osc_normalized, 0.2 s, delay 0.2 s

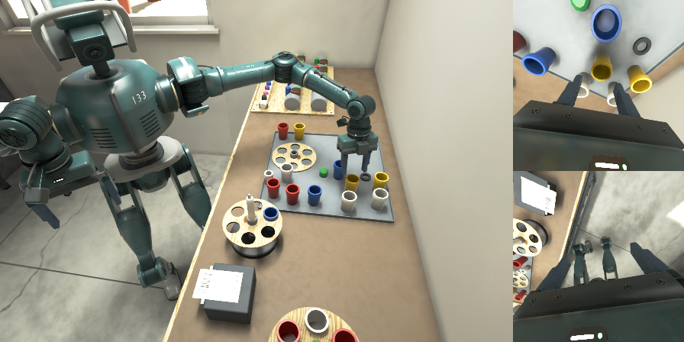R 397 -124 333, 0 0 -100, 0 -100 0, 110. L 427 599 114, 18 -7 -98, 33 95 -1, 58. Base. Camera 905 37 777, -66 30 -69, 46 88 -6

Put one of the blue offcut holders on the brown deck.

[0.000, 0.000, 0.000, 0.000, 0.000, 0.000, -1.00, 0.000, 0.003, -0.009, 0.000, 0.000, 0.000, -0.06, 0.000, 0.000, 0.000]
